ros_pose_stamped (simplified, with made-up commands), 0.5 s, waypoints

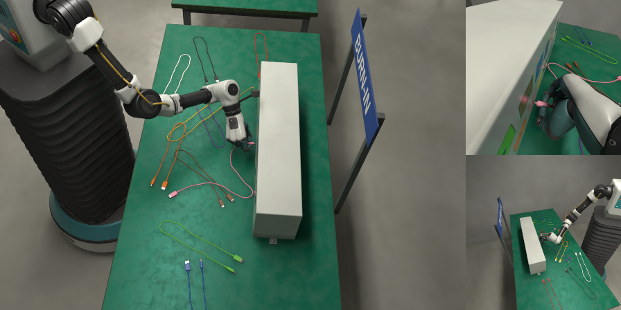R 287 -645 40, 24 -40 -88, -86 -51 0, 0, tips 17 37 104, 19 57 108, 7 45 63, -10 43 56, -22 42 51. Base. Camera -530 -1156 1344, 47 34 -82, 62 -79 3
pose: {position: {x: 0.2874, y: -0.6446, z: 0.0400}, orientation: {x: 0.844, y: -0.479, z: 0.210, w: 0.118}}
gripper: {position: 0.0000}
thumb: {thumb_x: 0.0173, thumb_y: 0.0368, thumb_z: 0.1043}
index: {index_x: 0.0188, index_y: 0.0572, index_z: 0.1078}
middle: {middle_x: 0.0065, middle_y: 0.0445, middle_z: 0.0630}
ring: {ring_x: -0.0101, ring_y: 0.0425, ring_z: 0.0560}
little: {little_x: -0.0218, little_y: 0.0416, little_z: 0.0512}
base: {forward: 0.0000, left: 0.0000, turn_left: 0.000}

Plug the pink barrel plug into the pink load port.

pose: {position: {x: 0.2899, y: -0.6478, z: 0.0400}, orientation: {x: 0.845, y: -0.471, z: 0.221, w: 0.121}}
thumb: {thumb_x: 0.0189, thumb_y: 0.0470, thumb_z: 0.0992}
index: {index_x: 0.0208, index_y: 0.0443, index_z: 0.0998}
middle: {middle_x: 0.0066, middle_y: 0.0446, middle_z: 0.0629}
ring: {ring_x: -0.0103, ring_y: 0.0428, ring_z: 0.0557}
little: {little_x: -0.0210, little_y: 0.0407, little_z: 0.0521}
base: {forward: -0.0001, left: 0.0000, turn_left: 0.000}
